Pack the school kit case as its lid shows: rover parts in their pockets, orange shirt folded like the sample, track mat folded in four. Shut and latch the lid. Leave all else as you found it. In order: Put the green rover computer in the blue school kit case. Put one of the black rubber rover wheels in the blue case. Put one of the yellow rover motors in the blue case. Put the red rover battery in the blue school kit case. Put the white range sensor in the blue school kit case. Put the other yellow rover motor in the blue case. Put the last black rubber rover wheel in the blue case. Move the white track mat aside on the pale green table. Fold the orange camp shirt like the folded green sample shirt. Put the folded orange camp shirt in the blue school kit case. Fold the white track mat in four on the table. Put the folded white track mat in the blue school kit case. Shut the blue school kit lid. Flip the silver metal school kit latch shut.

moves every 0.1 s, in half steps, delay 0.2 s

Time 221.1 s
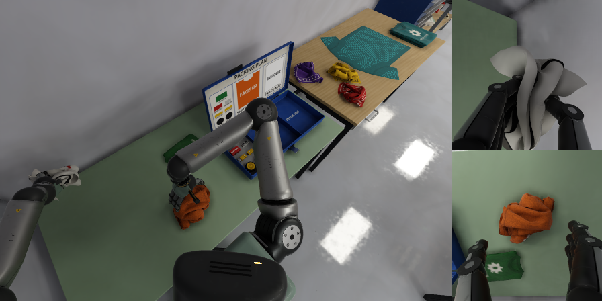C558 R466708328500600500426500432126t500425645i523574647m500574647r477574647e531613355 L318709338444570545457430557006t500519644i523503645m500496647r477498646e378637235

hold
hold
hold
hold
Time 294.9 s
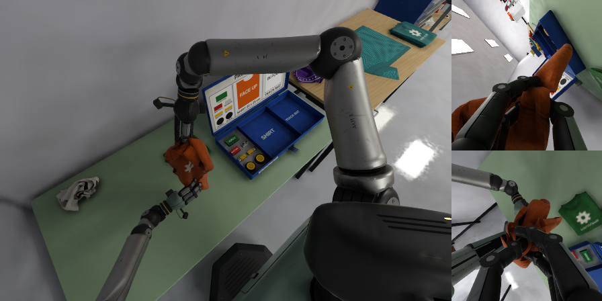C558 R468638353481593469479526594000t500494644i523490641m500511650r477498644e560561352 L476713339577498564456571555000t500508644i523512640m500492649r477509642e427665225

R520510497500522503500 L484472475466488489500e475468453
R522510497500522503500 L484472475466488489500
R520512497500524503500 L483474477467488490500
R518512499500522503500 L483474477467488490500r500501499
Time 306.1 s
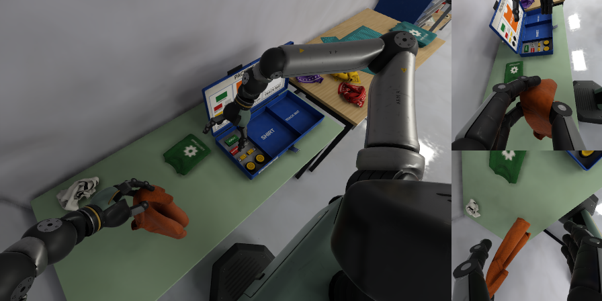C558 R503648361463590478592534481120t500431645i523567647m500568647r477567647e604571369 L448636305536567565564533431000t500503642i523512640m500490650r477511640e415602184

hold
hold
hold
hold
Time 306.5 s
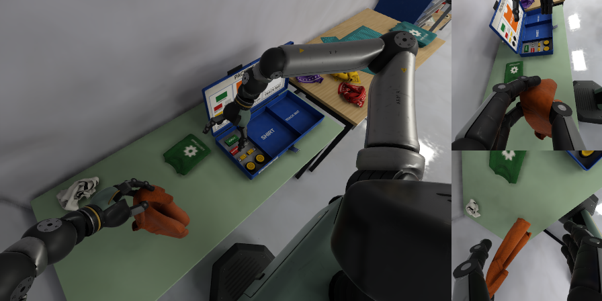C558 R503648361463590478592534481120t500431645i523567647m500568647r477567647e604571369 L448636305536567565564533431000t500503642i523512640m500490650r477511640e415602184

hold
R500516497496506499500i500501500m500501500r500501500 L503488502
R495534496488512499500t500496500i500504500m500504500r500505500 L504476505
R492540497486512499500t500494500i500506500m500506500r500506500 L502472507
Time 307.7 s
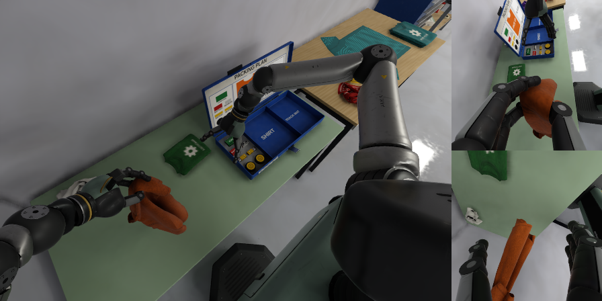C558 R499667360459585467587525457126t500424645i523574647m500574647r477574646e601584373 L448625309536567565564533431000t500503642i523512640m500490650r477511640e413599191

R495538494487512500500e489520504 L501474506
R494538495487512500500 L501474506
R494538495488512499500 L501472506
R494538495488512499500 L502472507
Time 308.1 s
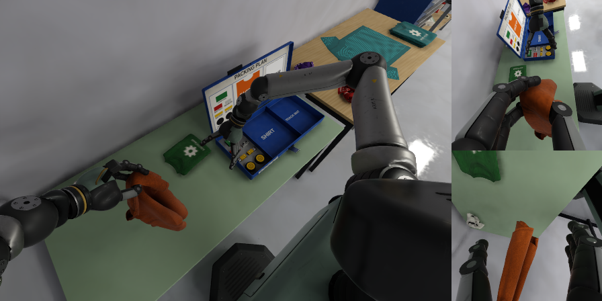C558 R497676359456582463582520446126t500424645i523574647m500574647r477574646e599589374 L447619310536567565564533431000t500503642i523512640m500490650r477511640e412598194

R495538496486514499500 L502474507500498500500e498484516
R495540494486514499500 L502474507
R495538494487512500500 L502474507500500500500
R494538495487512500500 L501474506
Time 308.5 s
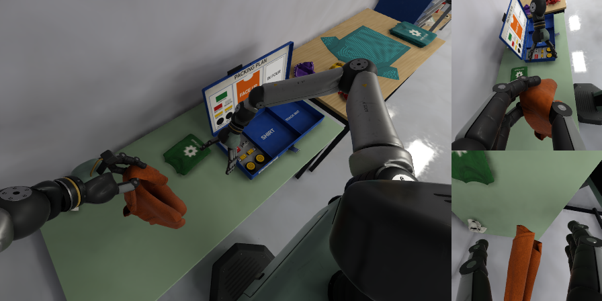C558 R495685358453578459576512436126t500424645i523574647m500574647r477574646e597595375 L447614312536567565565533431000t500503642i523512640m500490650r477511640e412595197

R494536495488512499500 L499474504
R498522496493508500500 L502484501
hold
hold
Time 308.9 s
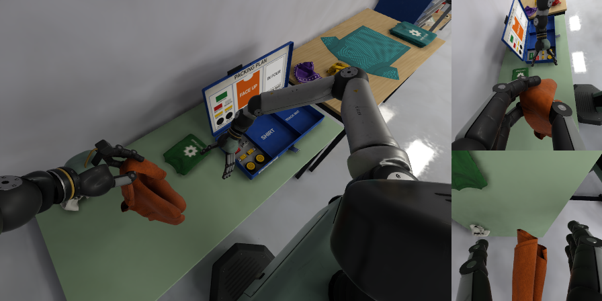C558 R493693358450575456571506429126t500424645i523574647m500574647r477574646e596601375 L447609314536567565565532431000t500503642i523512640m500490650r477511640e411593200

hold
hold
hold
hold
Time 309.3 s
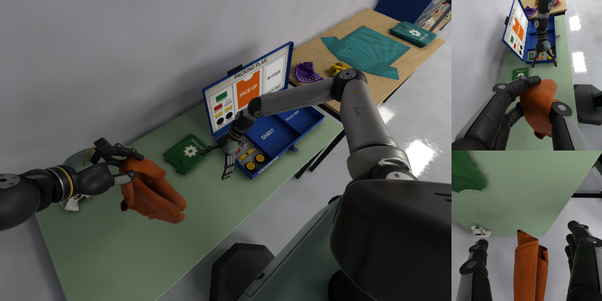C558 R493693358450574456570506429126t500424645i523574647m500574647r477574646e596601375 L447608314536567565565532431000t500503642i523512640m500490650r477511640e411593200

L500500500
hold
hold
hold
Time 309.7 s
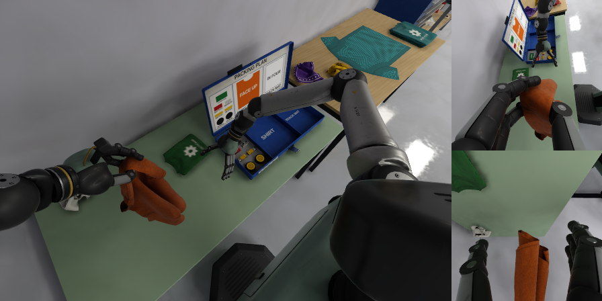C558 R493693358450574456570506429126t500424645i523574647m500574647r477574646e596601375 L447609314536567565565532431000t500503642i523512640m500490650r477511640e411593200

hold
hold
hold
hold
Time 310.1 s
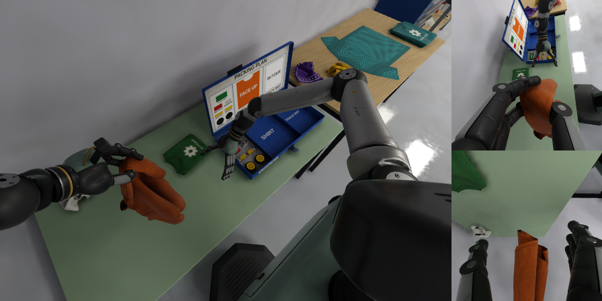C558 R493693358450574456570506429126t500424645i523574647m500574647r477574646e596601375 L447609314536567565565532431000t500503642i523512640m500490650r477511640e411593200

hold
hold
hold
L502498497
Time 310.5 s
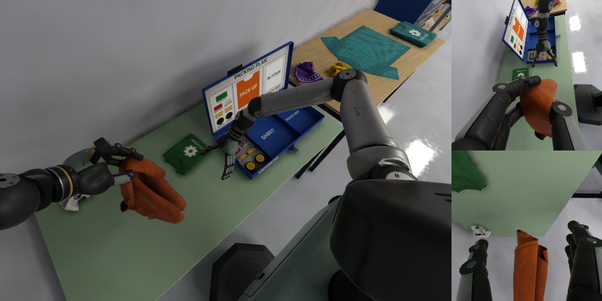C558 R493693358450574456570506429126t500424645i523574647m500574647r477574646e596601375 L447609314536567565565532431000t500503642i523512640m500490650r477511640e411593200

hold
hold
hold
hold
hold
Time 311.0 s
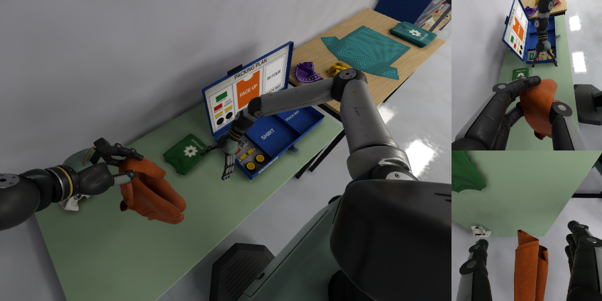C558 R493693358450574456570506429126t500424645i523574647m500574647r477574646e596601375 L447609314536567565565532431000t500503642i523512640m500490650r477511640e411593200

hold
hold
hold
hold
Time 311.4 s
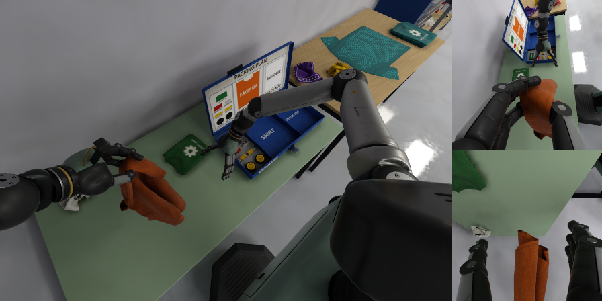C558 R493693358450574456570506429126t500424645i523574647m500574647r477574646e596601375 L447609314536567565565532431000t500503642i523512640m500490650r477511640e411593200

hold
hold
hold
hold
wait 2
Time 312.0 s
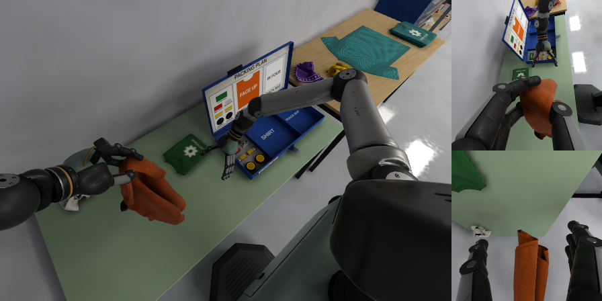C558 R493693358450574456570506429126t500424645i523574647m500574647r477574646e596601375 L447609314536567565565532431000t500503642i523512640m500490650r477511640e411593200

hold
hold
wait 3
R503500500499498502500t500501500i500498500m500499500r500498500 L510500497500508500500
R503500502496494502500t500505500i500495500m500495500r500495500 L514502498500516500500
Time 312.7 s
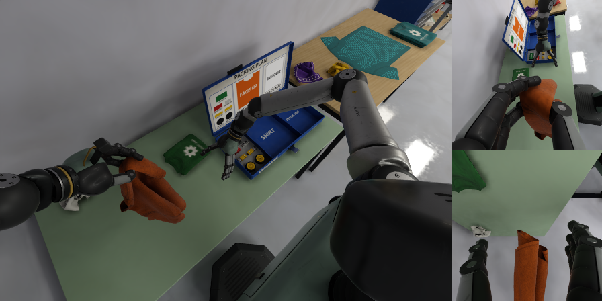C558 R493693358450574456570506429126t500424645i523574647m500574647r477574646e596601375 L447609314536567565565532431000t500503642i523512640m500490650r477511640e411593200

R505500504496492502500t500508500i500492500m500492500r500492500 L516504499500520500500
R505500504497492500500t500510500i500491500m500490500r500490500 L518504499500520500500
R506500502496494502500t500510500i500490500m500490500r500490500 L518502499500520500500
R504500501496494502500t500508500i500490500m500490500r500490500 L518502499500520500500
